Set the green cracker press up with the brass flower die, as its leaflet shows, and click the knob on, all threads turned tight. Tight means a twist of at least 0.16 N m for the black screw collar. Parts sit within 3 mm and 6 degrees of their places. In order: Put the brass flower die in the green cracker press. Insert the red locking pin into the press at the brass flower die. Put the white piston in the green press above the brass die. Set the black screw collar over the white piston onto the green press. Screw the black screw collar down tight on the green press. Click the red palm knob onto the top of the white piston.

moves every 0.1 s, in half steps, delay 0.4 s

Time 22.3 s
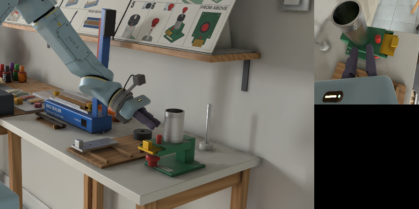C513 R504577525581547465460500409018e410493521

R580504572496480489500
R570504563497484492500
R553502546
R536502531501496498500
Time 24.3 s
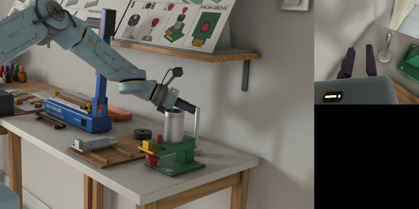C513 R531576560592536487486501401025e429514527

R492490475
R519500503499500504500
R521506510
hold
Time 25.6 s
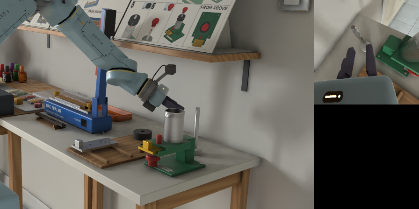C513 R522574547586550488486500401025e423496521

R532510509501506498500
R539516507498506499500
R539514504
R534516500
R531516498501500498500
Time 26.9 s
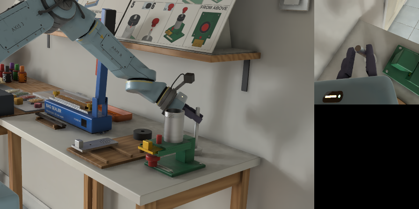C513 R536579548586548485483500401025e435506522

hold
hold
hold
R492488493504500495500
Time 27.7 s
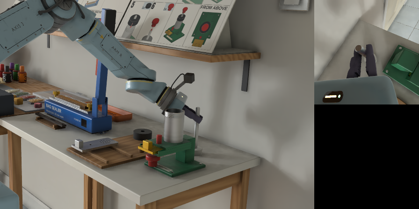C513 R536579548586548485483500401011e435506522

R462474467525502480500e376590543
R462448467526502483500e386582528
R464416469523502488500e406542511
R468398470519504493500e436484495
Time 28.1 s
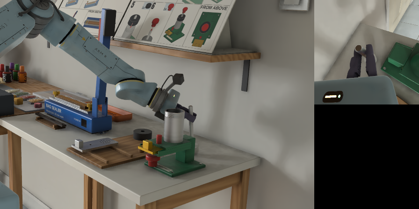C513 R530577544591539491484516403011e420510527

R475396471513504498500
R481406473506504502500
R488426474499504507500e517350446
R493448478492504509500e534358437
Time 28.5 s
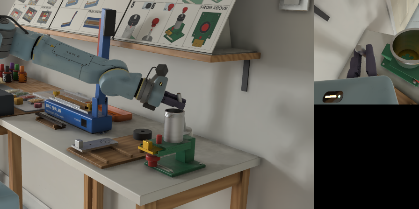C513 R522563538595531497486535407011e395526534

R497462482489504509500e539382436
R497464482489502509500e535406441
R497464482489502509500e533422444
R500468476483504514500e545422436
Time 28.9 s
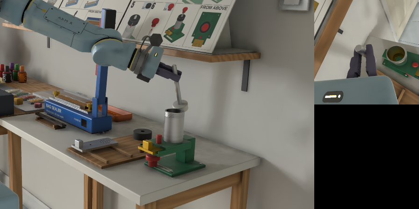C513 R518545531594534495482536409011e392502526

R503472469473506519500e565420421
R506472463466506524500e571432421
R504492471473504519500e550464454
R500520484485502511500e526496491
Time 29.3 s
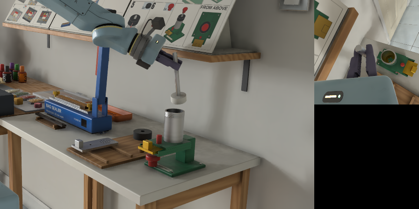C513 R517537527591540489477526406011e400480513

R500526494493502505500e511510509
hold
hold
hold
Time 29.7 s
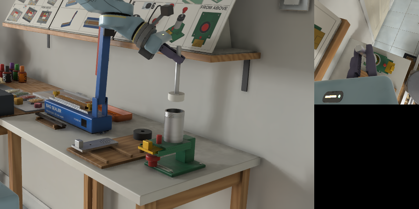C513 R518534520583549476470503405011e413466499

R498508499
R498516496
R500520497
R500518497497500500500
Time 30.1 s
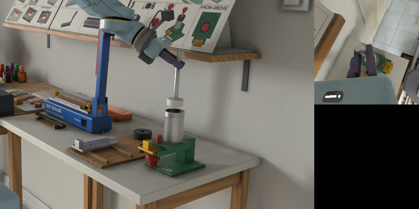C513 R518537520583550474470501405011e415468500

R498516499
R500514500500500500500
R500508500
hold
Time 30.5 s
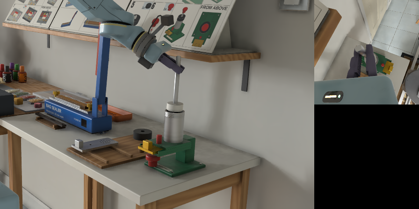C513 R518540519583550474470500405011e415469501

hold
R500518500
R500540500
R500558500
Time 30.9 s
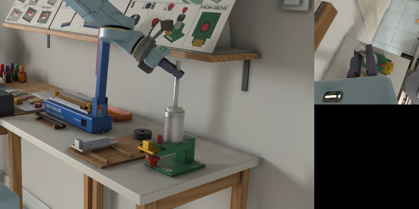C513 R518543519583550474470500405011e415471503

R498564499
R498558499
R500544500
R498532499
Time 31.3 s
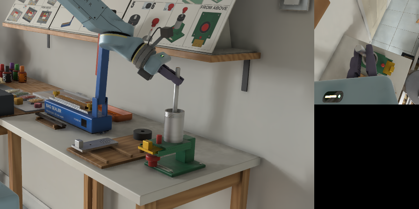C513 R518549519583550474470500405011e415473506

R498524499
R500512500
R501506498500500503512
R501506498500500503500
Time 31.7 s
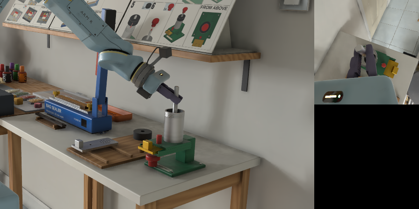C513 R518560519583550474470500405011e415481513

hold
hold
hold
R500500500
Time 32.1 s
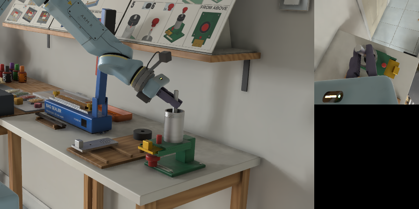C513 R518562519583550474470500405015e416483514

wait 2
R482490503
R462482507
R446488517499498507500
R435506529498492517540
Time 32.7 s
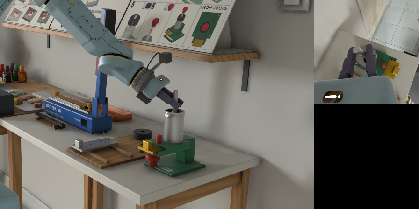C513 R518563519583550474470500405023e416484514

R425536544497486531540
R421560561497480543540
R437570583501472548538
R454570600504468548500
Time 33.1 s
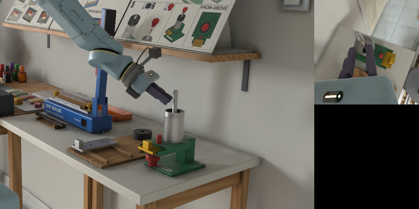C513 R509561522581553475471499404023e412479512

R467568612506466548500
R476564614509464545500
R487558607510466538500
R497550592509474526500
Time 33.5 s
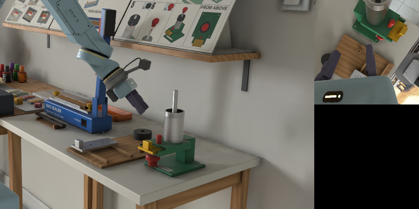C513 R494573536564576487490491401068e417474506

R511536567507486517500
R522522542
R520512520
hold
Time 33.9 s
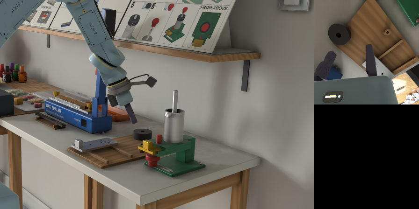C513 R489587559540592503517496401072e437482506

hold
R500500500
R502502501
R507516504
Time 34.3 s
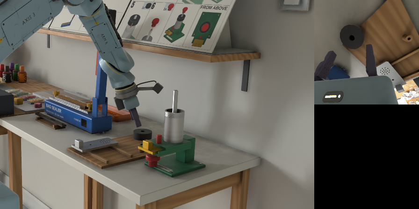C513 R492591567535594506521499402072e445491508

R516532506497504500500
R519538506
R515536505
R512528505
R508522507
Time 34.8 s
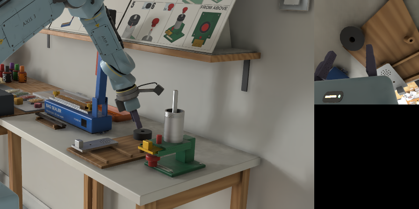C513 R493594568535594506520499402072e446492509

R503512505
R500502503500500500460
R500500500500500500460
R500500500500500500460
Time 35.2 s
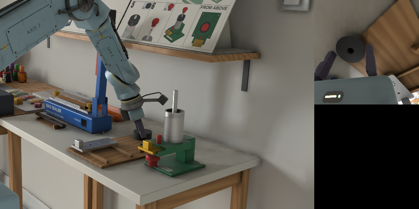C513 R496601569535594505519498402072e448499512

R500500500500500500460
R500500500500500500490
R500500500500500500490
R500500500500500500490
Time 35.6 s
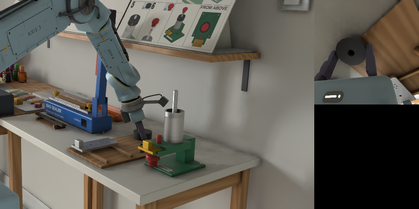C513 R496602569535594505519498402058e449501512

hold
hold
hold
hold
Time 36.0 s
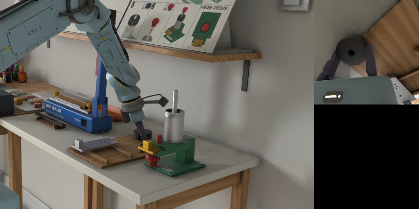C513 R496602569535594505519498402057e449501512

R500482500
R500462497
R502444483503504497500
R503436463507508495500
R504428443509512492500
R509426426511514491500
R513424421512516492500
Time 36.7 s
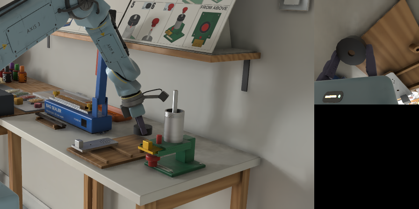C513 R496596569535594505519498402057e449498511

R515420421510518495500
R521416423507520498500e477434438
R525416429503520500500
R530414428499520504500
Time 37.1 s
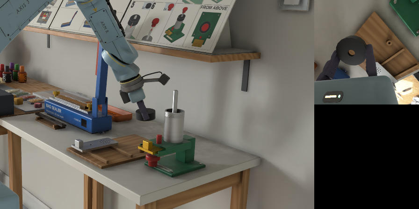C513 R498581556541591509510505401057e444482502

R533418428496520507500
R537426426495522509500
R538434425492522512500
R538452425491522511500
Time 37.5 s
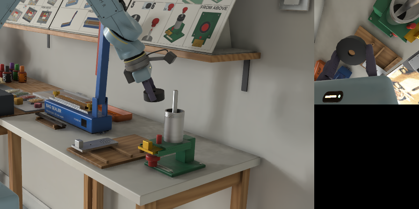C513 R503562539544590507495510401057e439467488

R535472432492520509500
R521502460495512506500
R510522485
R501522498
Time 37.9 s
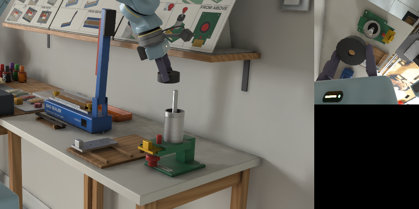C513 R511547523537593496478505403057e440460475

hold
R500500500500500500500
hold
hold
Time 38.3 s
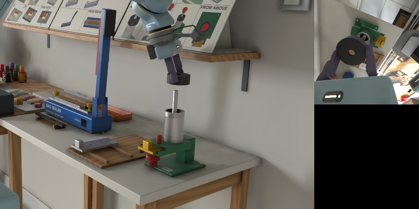C513 R515548515533594490471501404057e443460473

R495516496497500500500
R492532493496500499500
R494538495
R497534497
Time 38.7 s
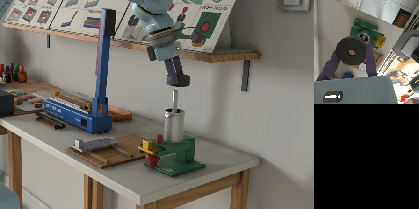C513 R515548515533594490471500404057e443460473

R500528500
R500524500
R500514500
R500504500
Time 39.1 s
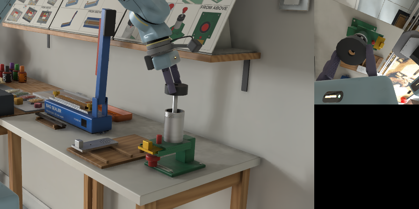C513 R513554514533594488471499404057e444461475

hold
hold
R500512500
R500526500
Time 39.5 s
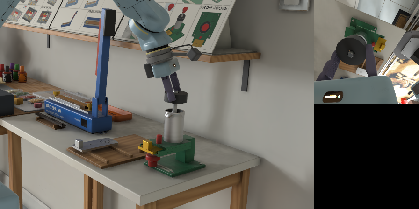C513 R513558514533594489471499404057e446463477

R500532500
R500528500
R500524500
R498518499
R498510499
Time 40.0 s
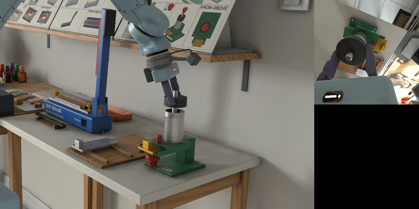C513 R513562514533594489471499404057e446464478

hold
hold
R500504497500500500514
hold
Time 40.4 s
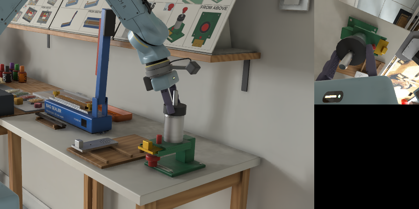C513 R513567514534593488471499404058e448466480

hold
hold
hold
hold
R501498498500496506500
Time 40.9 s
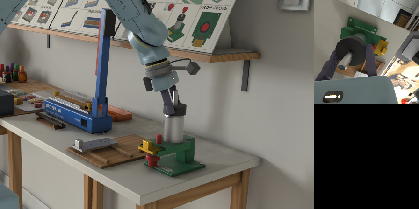C513 R513567514534593488471499404064e448466480

R501496493500486513500
R505496491500474521500
R510496495502462531500
R516496500503456537500
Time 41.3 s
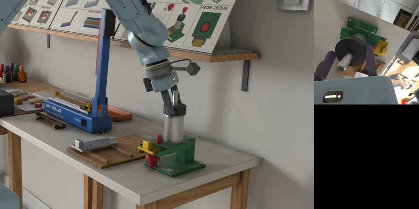C513 R513567514533594489471498404072e448466480

R517498502504452535500
R513498503506452529500
R511500502505462515500
R509500502502474504500
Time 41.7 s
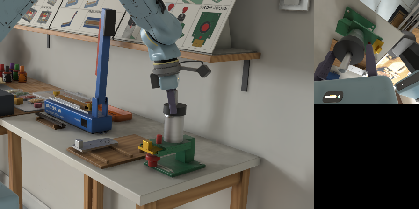C513 R515566513517598495494496400072e456467472

R503500503500486500500
hold
hold
hold
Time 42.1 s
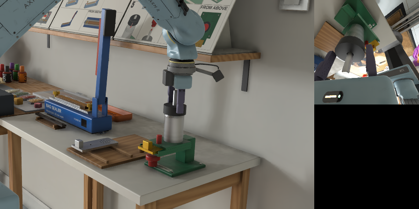C513 R518566513500600500525500403072e467473465

R495502503
R493502505499500502482
R493500505
hold
R499500502
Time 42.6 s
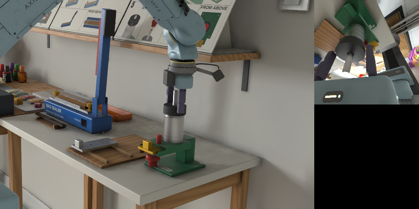C513 R518566513500600500529500404072e467473464

R499500502500500500491
hold
R499500502500508500500
R490502499500540500500
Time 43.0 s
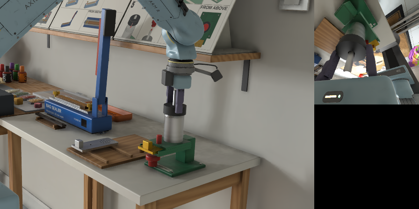C513 R517566514500600500529500404059e467473465

R482502500500576500500
R475502505500596500500
R474502509500604500500
R475502513502604501500
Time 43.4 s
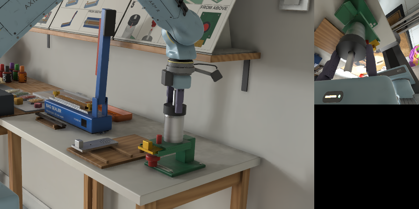C513 R517566514500600499527500404058e467473465

R478502516502606501500
R482502521502608501500
R485502524502610501500
R491502526502612501500
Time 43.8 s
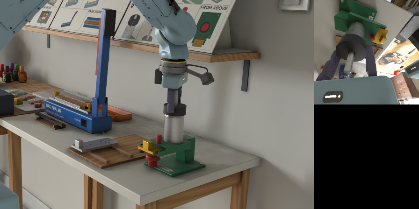C513 R512566515500600499461500408058e461470470

R495502527502614501500
R502502528500616503500
R509504526500618503500
R514504523500620503500
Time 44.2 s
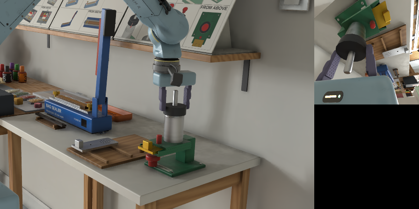C513 R508566519500600500406500465058e454469478

R518504518500620503500e487530549
R519504514502606501500
R516504509502584501500
R512504505502562501500
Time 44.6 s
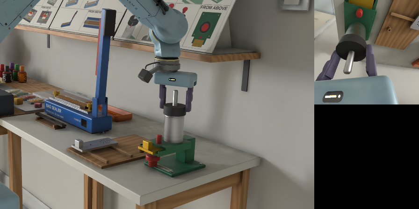C513 R509566526501600500413501549058e450473487

R506502502502538501500
R502502501502520501500
hold
hold
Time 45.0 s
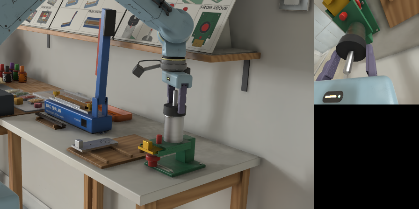C513 R514566529501600499471501596058e448478496

R496502502502502501513
hold
hold
hold
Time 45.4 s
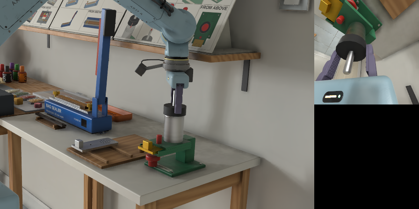C513 R515566529501600499490501599058e447480498

hold
hold
R497502503
hold
R500500500502492501500
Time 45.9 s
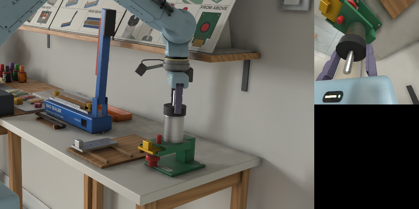C513 R515566529501600499490501600058e447480498

R489500501502456501500
R479500500500418500500
R471498494498394499500
R472498484501384498500
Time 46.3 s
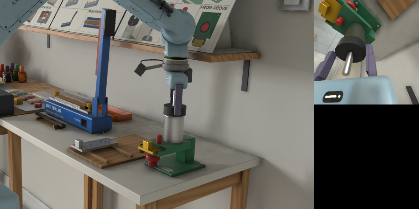C513 R514567530500600499490501600071e447480498

R475500473501382498500
R482500469500382500500
R489498470500386500500e512480458
R496498468500388500500
